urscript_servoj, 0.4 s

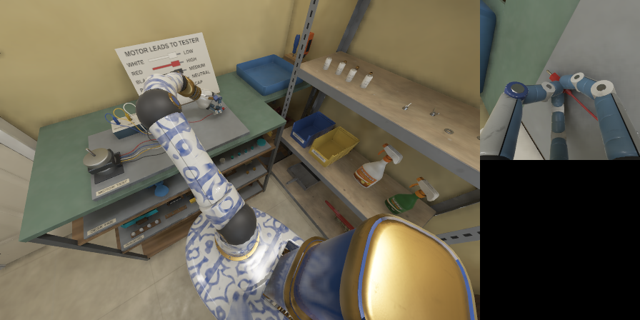R joints 7 44 -37 77 -19 59 -91, 473 -420 38, -27 -61 -75, 30 68 -67, 0, tips 0 -4 139, 10 2 144, -10 2 144. Torso joints 388. Camera -17 91 552, 34 -48 -81, -82 -58 0
servoj([0.1237, 0.7743, -0.6433, 1.3354, -0.3331, 1.0256, -1.5819])
rq_move(255)
set_thumb([0.000, -0.004, 0.139])
set_index([0.010, 0.002, 0.144])
set_middle([-0.010, 0.002, 0.144])
set_torso([0.388])

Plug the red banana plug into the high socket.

servoj([0.1961, 0.6942, -0.6037, 1.2281, -0.2511, 1.1466, -1.6406])
rq_move(213)
set_thumb([0.000, 0.011, 0.129])
set_index([-0.021, -0.012, 0.116])
set_middle([0.021, -0.012, 0.116])
